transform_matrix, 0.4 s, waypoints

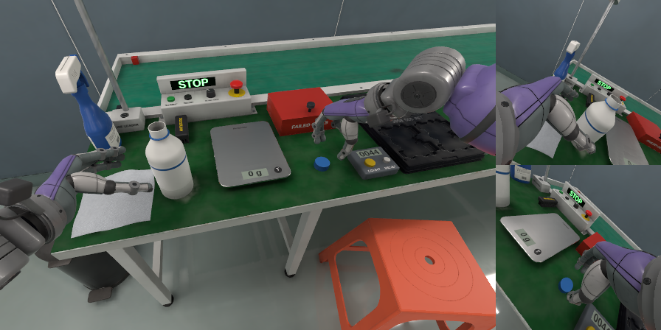R 544 -283 73, 0 0 -100, 95 32 0, 50, tips 15 14 125, 23 79 125, 6 79 125, -10 40 66. L 519 127 117, 44 -77 -47, -87 -50 0, 96, tips 15 10 123, 21 -103 125, 4 -104 125, -13 -105 122. Camera 198 -17 427, 67 -15 -73, -21 -98 0
right matrix: -0.324 0.946 -0.002 0.544 0.946 0.324 0.000 -0.283 0.001 -0.002 -1.000 0.073; gripper: 0.050; thumb: 0.015 0.014 0.125; index: 0.023 0.079 0.125; middle: 0.006 0.079 0.125; ring: -0.010 0.040 0.066
left matrix: 0.231 -0.867 0.440 0.519 -0.407 -0.498 -0.766 0.127 0.884 -0.002 -0.468 0.117; gripper: 0.096; thumb: 0.015 0.010 0.123; index: 0.021 -0.103 0.125; middle: 0.004 -0.104 0.125; ring: -0.013 -0.105 0.122

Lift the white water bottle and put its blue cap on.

right matrix: -0.324 0.946 0.005 0.552 0.946 0.324 -0.001 -0.281 -0.003 0.004 -1.000 0.017; thumb: 0.015 0.015 0.124
left matrix: 0.232 -0.867 0.441 0.564 -0.407 -0.498 -0.766 0.058 0.884 -0.002 -0.468 0.089; index: 0.021 -0.104 0.125; ring: -0.013 -0.104 0.122
